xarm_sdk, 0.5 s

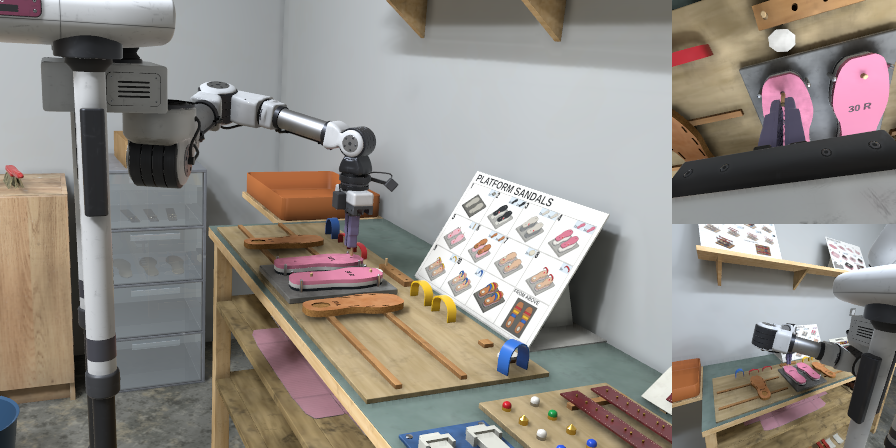R 667 52 84, -1 0 -100, 0 -100 0, 5. Base. Camera 50 -1341 508, 37 90 -25, 93 -37 6
arm.set_servo_cartesian([666.7, 51.8, 84.2, 179.9, 0.3, -0.1])
arm.set_gripper_position(35)
base.move(0.0, 0.0, 0.0)

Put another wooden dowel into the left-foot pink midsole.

arm.set_servo_cartesian([666.6, 53.3, 72.7, 179.9, 0.3, -0.1])
arm.set_gripper_position(0)
base.move(-0.2, 0.1, 0.0)
